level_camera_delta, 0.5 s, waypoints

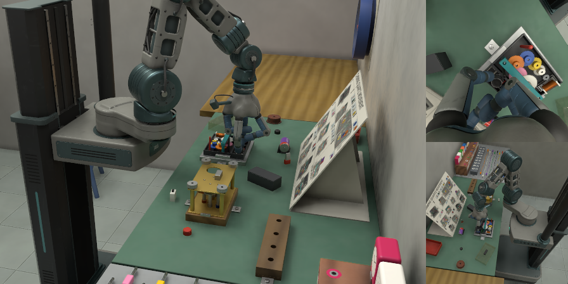R 89 575 1296, -3 100 -8, 23 8 97, 26, tips 0 -21 157, -23 0 98, 0 24 157, -21 0 124. Base. Camera 617, 1 40 92, 100 -2 0

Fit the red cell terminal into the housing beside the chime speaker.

R501500499501500500502t500499500i500500500m500500501r500500500 B500500500
